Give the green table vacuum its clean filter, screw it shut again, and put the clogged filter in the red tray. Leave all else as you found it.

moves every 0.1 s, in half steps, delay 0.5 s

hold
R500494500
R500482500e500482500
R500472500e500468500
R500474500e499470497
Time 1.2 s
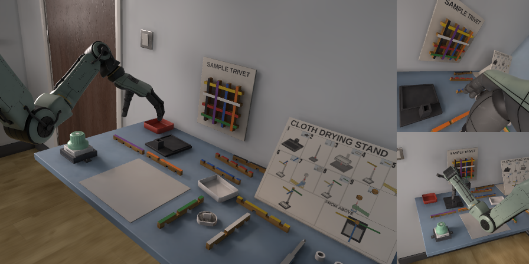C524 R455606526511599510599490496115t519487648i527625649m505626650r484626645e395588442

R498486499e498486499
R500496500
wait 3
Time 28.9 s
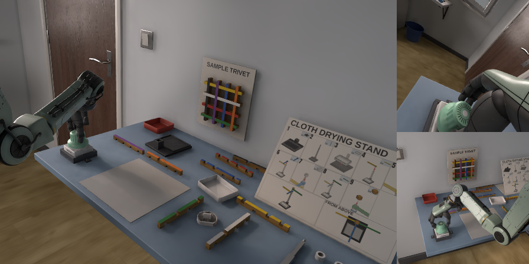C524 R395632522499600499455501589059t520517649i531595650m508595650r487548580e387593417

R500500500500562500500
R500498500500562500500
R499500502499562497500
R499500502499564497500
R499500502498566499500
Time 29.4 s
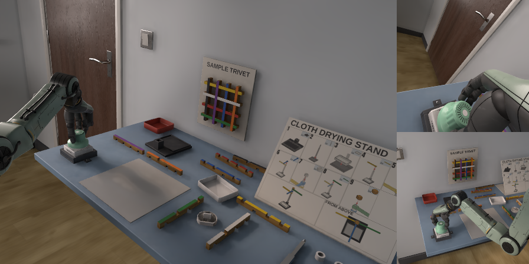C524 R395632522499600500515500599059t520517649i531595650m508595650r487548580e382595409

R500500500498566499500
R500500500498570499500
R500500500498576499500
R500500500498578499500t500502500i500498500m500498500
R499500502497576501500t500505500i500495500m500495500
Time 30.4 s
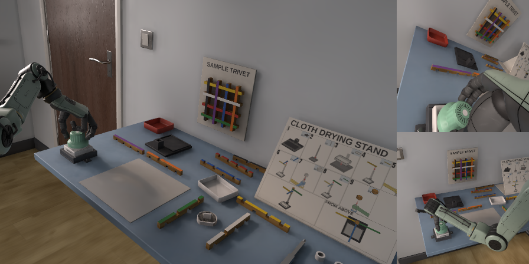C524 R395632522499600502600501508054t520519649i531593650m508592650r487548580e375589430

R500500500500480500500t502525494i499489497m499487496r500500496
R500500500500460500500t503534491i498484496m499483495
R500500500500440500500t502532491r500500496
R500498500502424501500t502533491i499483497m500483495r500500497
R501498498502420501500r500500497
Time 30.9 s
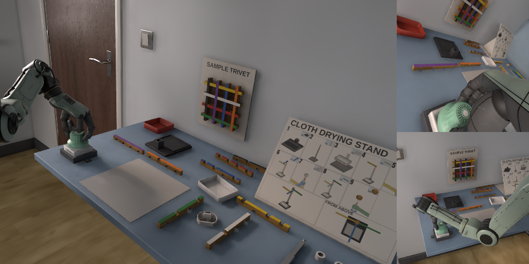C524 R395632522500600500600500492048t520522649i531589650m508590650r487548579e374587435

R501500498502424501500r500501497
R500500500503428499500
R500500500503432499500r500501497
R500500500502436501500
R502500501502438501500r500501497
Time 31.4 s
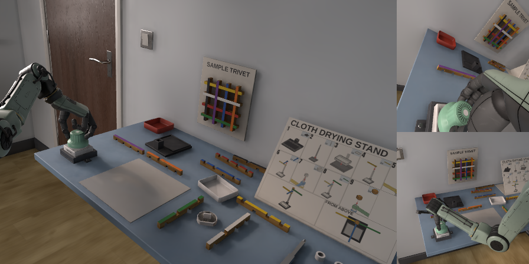C524 R395632522499600499588501548045t520524649i531587650m508588650r487548573e377593420

R502500501502440501500
R502500501502440501500
R501500503502440501500t501533491r500501499
R501500503502438501500
R501500503500438500500
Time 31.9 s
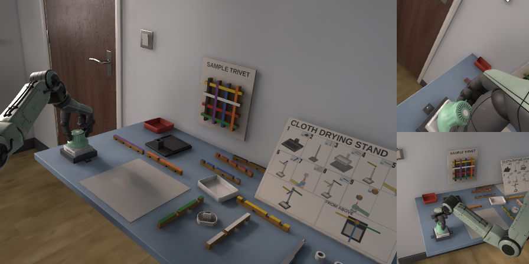C524 R395632521500600500541500591045t520524649i531587650m508588650r487550569e380595409

R501500503499436502500
R502500501499434502500
R500500500499430502500
R499500502499428502500
R501500503499424502500
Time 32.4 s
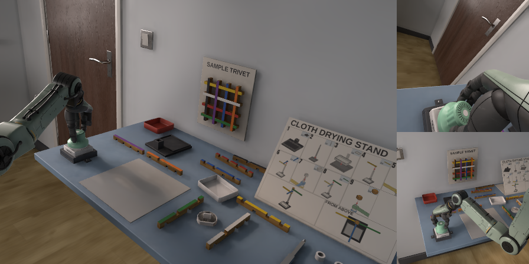C524 R395632521500600500483500599045t520524649i531587650m508588650r487551567e384595411

R501500503499418502500
R499500502499414502500
R499500502500412500500
R499498502499418502500t500522495i498489498m500489497
R499498502497448501500t500505499i500497499m500497499
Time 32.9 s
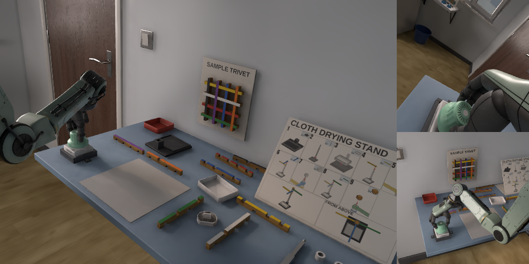C524 R395632521500600500425500566045t520524649i531587650m508588650r487551567e392590426

R499500502497476501500t500499500i500501500m500501500
hold
Rt499500500i500501500m500501500
Rt499500500m500501500
Rt499497500i500503500m500504500
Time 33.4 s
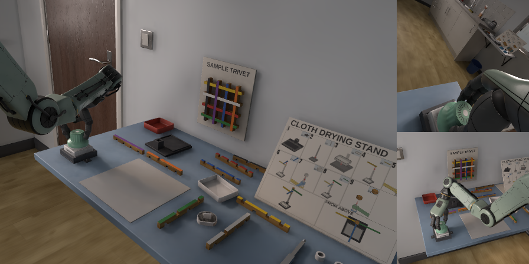C524 R395632522500600501400500501046t521523649i531587650m508588650r487551567e398580445

Rt498494500i499507500m500506500r500498504
Rt498496500i499505500r500497507
Rt499499500m500502500r500498509
R500498500500510500500r500499507
R500500500500546500500t500501500m500499500r500500505
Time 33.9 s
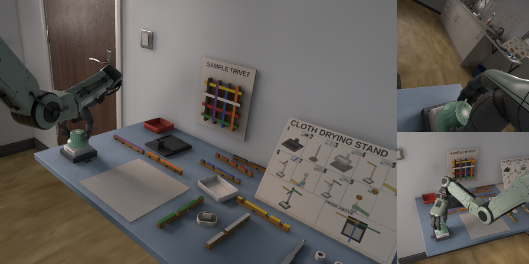C524 R395632522499600500400499497051t521520649i532590650m508591650r487551567e398579446

R501500498500578500500
R499500497500588500500
R499500497500588500500r500500501
R500500500500584500500
R499500502502578501500
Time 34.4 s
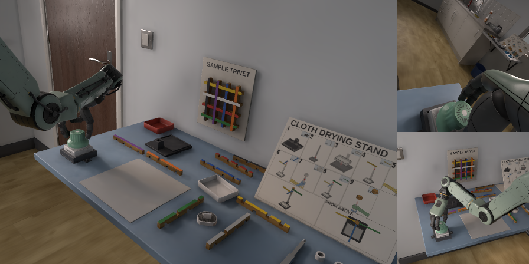C524 R395632522500600500401500513059t520517649i531595650m508595650r487548578e397581442

R498500499503574499500
R499500497501570498500
R500500500501566498500
R500502500500564500500
R500502500500564500500
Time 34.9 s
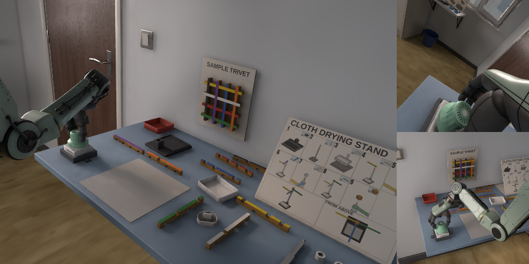C524 R395631522499600499440500580059t520517649i531595650m508595650r487548580e390592421

R500500500501562498500
R500498500501560498500
R500500500501560498500
R500500500499562497500
R500500500498564499500
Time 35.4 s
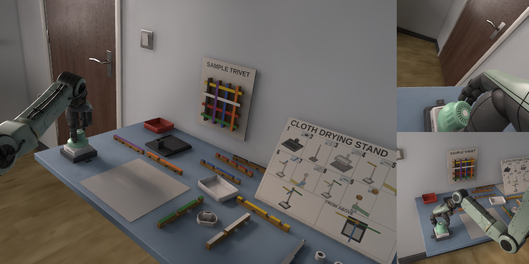C524 R395632522499600500500500600059t520517649i531595650m508595650r487548580e383595410

R499500502500564500500
R499500502498566499500
R500500500498570499500
R500500500498576499500
R499500502498580499500m500499500
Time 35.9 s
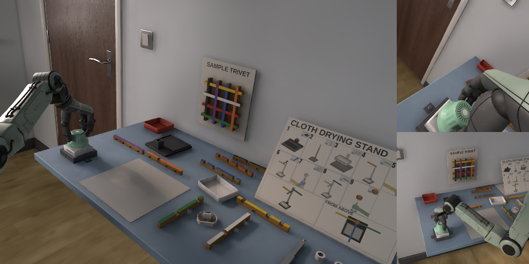C524 R395631522499600500556500583059t520517649i531595650m508595650r487548580e380595410

R499500502497578501500t500504500i500496500m500496500
R500500500496572500500t500505500i500495500m500495500
R498498499496552500500t500505500i500495500m500494500
Rt500505500i500495500m500494500
Rt500499500i500495500m500499500
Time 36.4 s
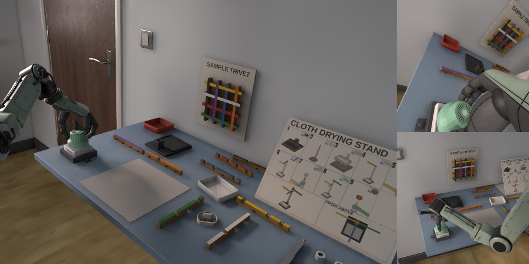C524 R395632522499600502596500527058t520517649i531595650m508594650r487548580e376591424

Rt500507498m499495498r500500499
R500500500500488500500t501520496i499491498m499490497r500500497
R499500502500470500500t503533492i498486497m499485495r500500496
R500500500500448500500t503533491i498485496m500484495r500500496
R500500500502430501500t503533491i498483496m500482494r500500497
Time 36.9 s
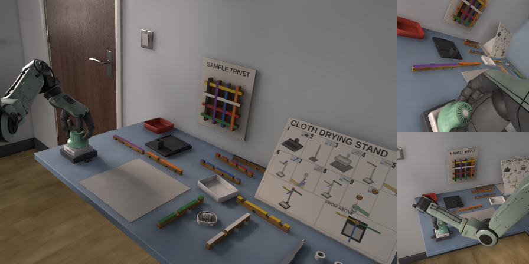C524 R395631522500600500599500490049t520521649i531589650m509590651r487548580e374587436

R501500498502422501500t502533491r500500497
R500500500502420501500r500500497
R500500500503424499500m500483495r500501497
R500500500503428499500r500501497
R500500500502432501500
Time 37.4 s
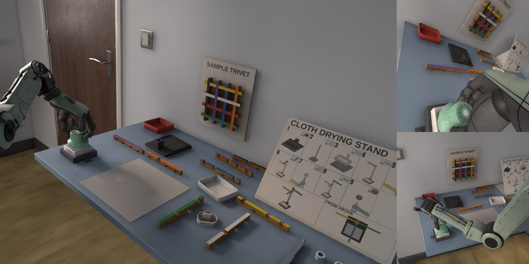C524 R395632522499600500596501527045t520524648i531588650m508588650r487548575e375591426

R502500501502436501500r500501497
R502500501502438501500
R500500500502438501500
R502500501502440501500r500502499
R502500501502440501500
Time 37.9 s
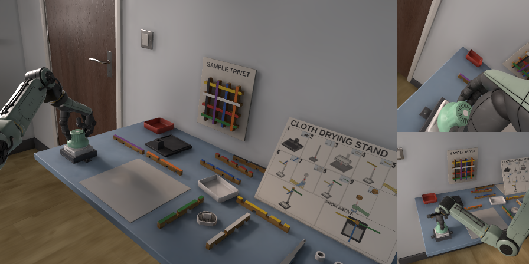C524 R395631521499600500555501583045t520523649i531587650m508588650r487549570e380595411

R501500503500438500500
R501500503500436500500
R500500500502434501500
R500500500502432501500
R501500503500428500500
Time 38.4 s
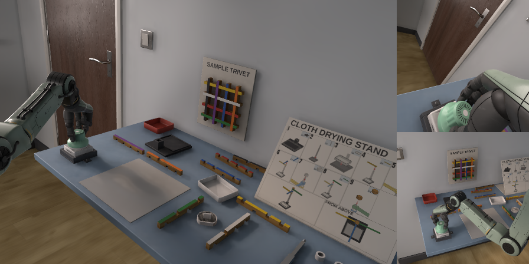C524 R395631521499600500499500600045t520523649i531587650m508588650r487552567e383595410

R501500503499422502500t500533491
R499500502499418502500
R499500502499414502500
R499500502499412502500
R499500502499418502500
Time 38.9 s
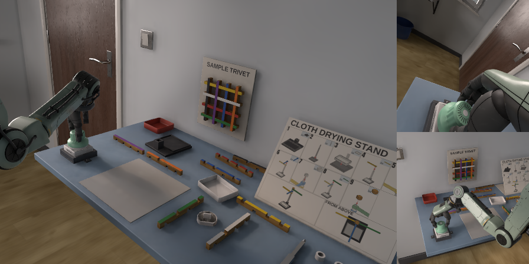C524 R395631521500600501439500579045t521523649i531587650m508588650r487552567e389592421

R499498502497432501500
R499496502498460499500
R497494501
R498490499
R500486500
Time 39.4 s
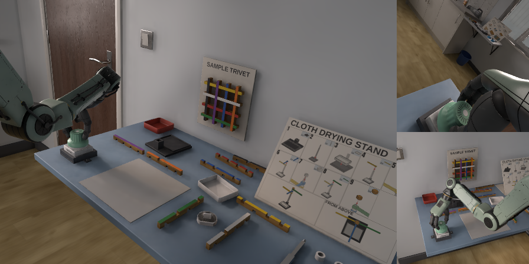C524 R395631522499600501401499512045t521523649i531587650m508588650r487552567e397582442

hold
hold
hold
hold
R501484498
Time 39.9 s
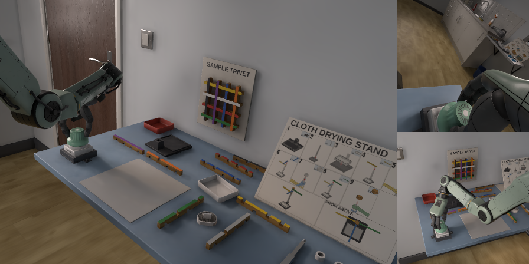C524 R395629522500600501400500495045t518524648i531587650m508588650r487552567e398578447

R503472502500506500500
R513478510500520500500
R522492517499536502500
R535498527499554502500
R547500534500572500500
R554500538500584500500
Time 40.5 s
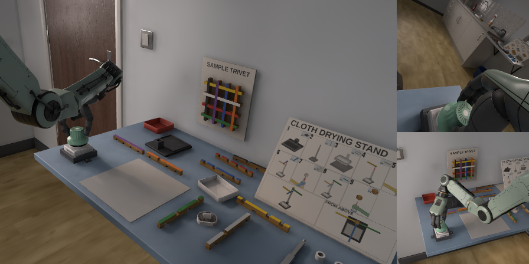C524 R395627522500600501400500495045t518524648i531587650m508588650r487552567e398578447

R555500541500588500500
R555498541501588498500
R553500540501584498500
R544510532501570498500
R532522525502552497500
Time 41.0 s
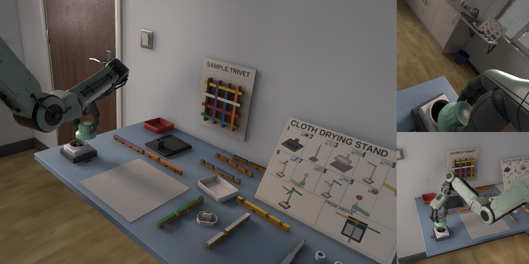C524 R404625529499600499410500544045t518524648i531587650m508588650r487552567e401581441

R519542515504532498500
R509558508503516499500
R503560502501506498500t504533491
R500554500
R498542499
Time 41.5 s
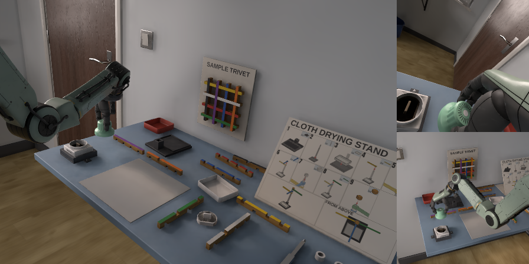C524 R418627539498600499463500593045t518524648i531587650m508588650r487552567e399585436

R499530497501500498500t502525494i498488497m500487496
R499516497t500509499i499496499m500495499
R498506499t499500500i500501500m500501500
R500502500t499500500
Rt500500499i500501500m500501500
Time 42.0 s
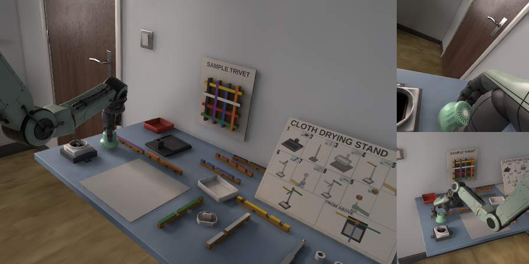C524 R420641541499600500474500597045t519524648i531587650m508588650r487552567e398586434

Ri500501500m500501500
Rt500498500i500503500m500503500
Rt500494500i500507500m500507500r500498503
Rt501492501i500508500m500507500r500497507
Rt501495500i500505500r500497508
Rt501499500r500499507
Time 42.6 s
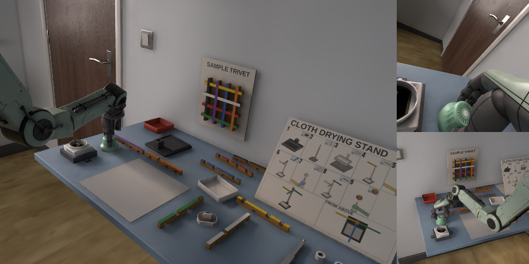C524 R420644541499600500474500597050t519521648i531589650m508590650r487552567e398586434

R500498500r500500505
R500482500
R500466500r500500502
R498454499500502500500
R498446496500504500500
R493446492500510500500
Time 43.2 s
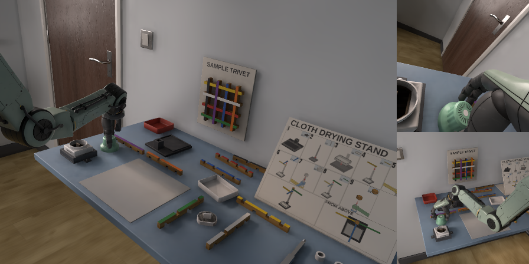C524 R420644541499600500474500597064t519514648i531597650m508598650r487549577e398586434

R486450485499520502500
R473466475499536502500
R463482465498550499500
R458492460498556499500
R457496459500558500500
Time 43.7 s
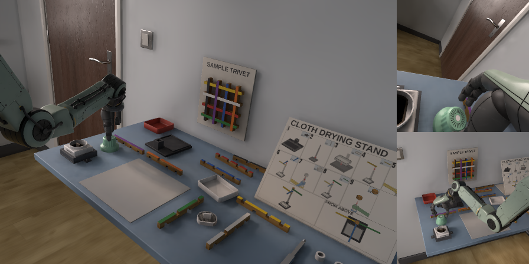C524 R419633540500600501477499597064t520515648i531597650m508598650r487549579e397587433

R457502459500558500500
R456502461498558499500
R457502462498558499500
R457502462498556499500
R464500466497548501500
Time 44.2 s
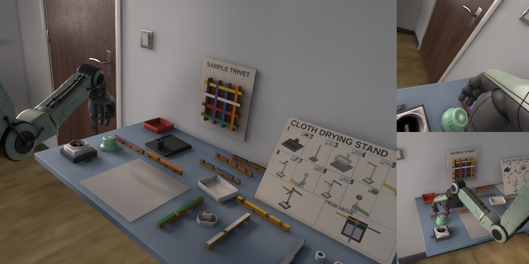C524 R411626531499600500518500598064t520515648i531597650m508598650r487549579e386593420

R474500476497534501500
R486502488498520499500
hold
hold
R500500500
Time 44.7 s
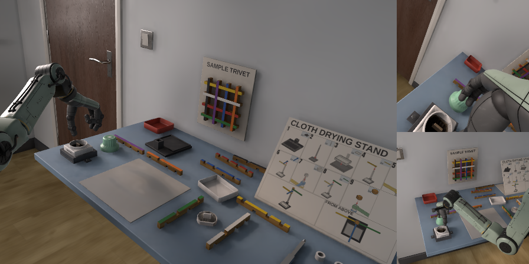C524 R399626521500600501567499574064t520515648i531597650m508598650r487549579e379595412

Rt500499501i499502501m500498499
Rt500493502i497510502m499483492
Rt500483501i494519501m499468476
Rt500479499i492518499m500463456
Rt500481497i493516496m501474456
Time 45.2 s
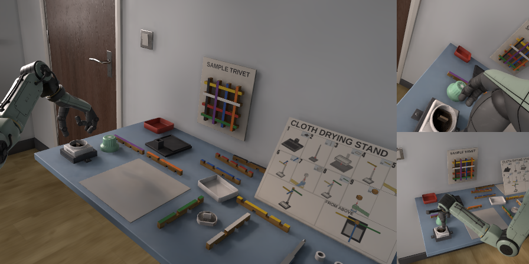C524 R396626518500600501576500565064t520515648i531597650m508598650r487549579e378595412

Ri495509497m501489468
hold
Rm500500494
hold
hold
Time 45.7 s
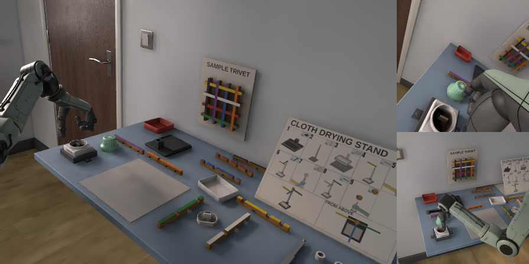C524 R396626518500600500576500565074t519495649i523618651m507558613r487549579e378595412

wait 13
R499504502t500504501i499495501
R498506503t500509502i499490502
R498508503t500512501i500488501
R498508503t500512501i500488501
R499508502t500511500i500489500
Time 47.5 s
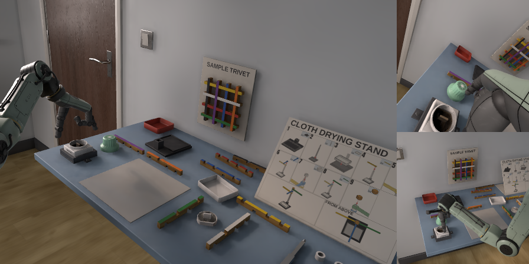C524 R396626518500600500576500565083t519487647i520625648m508553590r487549579e378595412

R499508502t500510500i500490500
R499508502t500511500i500490500
R498508503t500510500i500490500
R498508503t500510500i500489500
R498508503t500509500i500489500
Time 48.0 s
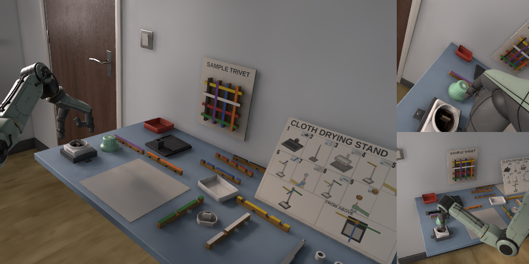C524 R396628519500600500576500565058t520503649i519607650m508553590r487549579e378595413

R498506503t500509500i500489500
R498506503t500510500i501489500
R499508502t500510500i501489500
R499510502t500510500i501489500
R498508503499502502500t500511500i500494500
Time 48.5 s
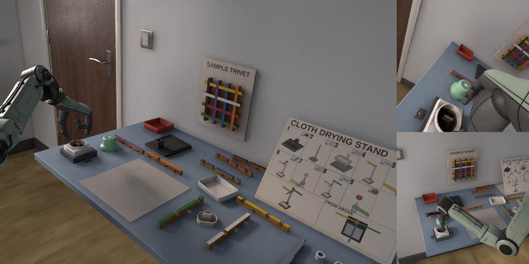C524 R395630520500600500576500565034t520519649i520591650m508553590r487549579e378595413

R498506503t500503499i500496499m500500499
R498508503500500500500t501512496i502486496m500500497r500500498
R499510502t500502500i500499500m500499500r500500501
R499508502t500502500i500499500r500500501
R499508502t501512497i502490497m500500498r500500498
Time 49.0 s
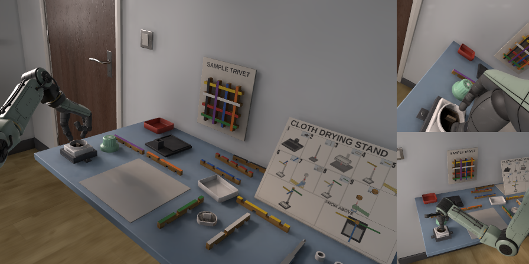C524 R395633521499600500576500565010t519534649i521575650m508553590r487549579e378594414

R499514502t500499501i500503501m500501500r500499500
R499522502t500497502i499507502m500500501r500500501
R499528502t499494502m500500502
R500526500
R500516500
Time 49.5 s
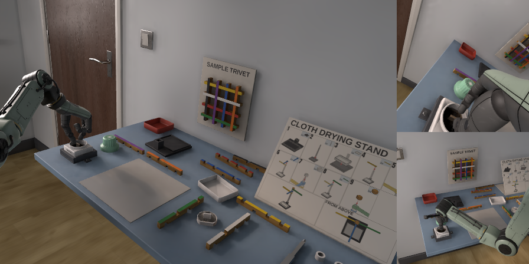C524 R395635521499600500576500565000t520543647i522566648m508552589r487549579e378594414

R500504500
hold
hold
R500502500t500502500i500499500
Rt500505500i500495500
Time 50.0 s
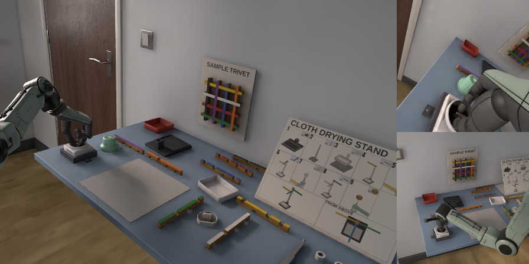C524 R394641522500600500576500565003t520540649i521572650m508553590r487549580e378595413

Rt500505500
Rt500505500i501495500
Rt500504500i501494500
Rt500499500i501494500
Rt500502499i500497499
Rt501507498i501494497m500500498r500500498
R500500500t501511496i501493496m500499496r500500496
